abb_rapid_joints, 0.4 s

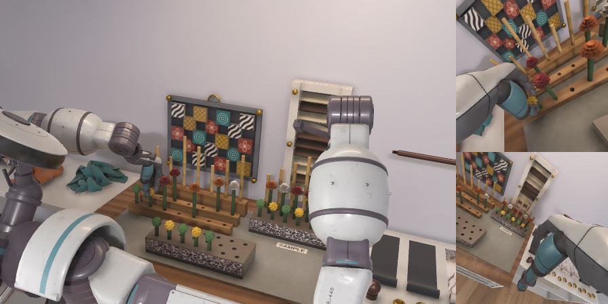R joints -32 83 115 107 95 -99 10, 488 -627 370, 0 0 -100, 100 0 0, 119, tips 21 -14 152, 30 130 154, 6 130 155. L joints 137 35 -94 114 63 -81 82, 738 8 114, 0 0 -100, -100 1 0, 21, tips 21 -38 153, 31 -80 154, 5 -79 152. Torso joints 284. Base. Camera -540 -725 860, 87 31 -38, 36 -93 5
T_ROB_R: MoveAbsJ [-32.1,82.8,114.7,106.7,94.6,-98.8,10.2], vmax, fine, tool0;
T_ROB_R: g_MoveTo 119.0;
T_ROB_R: Set_thumb [21.3,-13.6,151.9];
T_ROB_R: Set_index [29.9,129.6,153.6];
T_ROB_R: Set_middle [5.7,130.2,154.5];
T_ROB_L: MoveAbsJ [136.9,35.0,-94.5,114.5,62.5,-81.5,81.5], vmax, fine, tool0;
T_ROB_L: g_MoveTo 20.9;
T_ROB_L: Set_thumb [21.2,-38.5,153.3];
T_ROB_L: Set_index [31.2,-80.4,154.0];
T_ROB_L: Set_middle [4.8,-79.1,151.6];
Set_torso [283.9];
Set_base [0.0,0.0,0.0];

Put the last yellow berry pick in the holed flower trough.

T_ROB_L: MoveAbsJ [137.7,35.0,-93.5,114.2,63.7,-82.2,80.8], vmax, fine, tool0;
T_ROB_L: g_MoveTo 5.8;
T_ROB_L: Set_thumb [20.8,-46.9,151.3];
T_ROB_L: Set_index [30.9,-76.3,153.0];
T_ROB_L: Set_middle [5.5,-75.0,149.9];
Set_base [0.0,0.1,0.0];
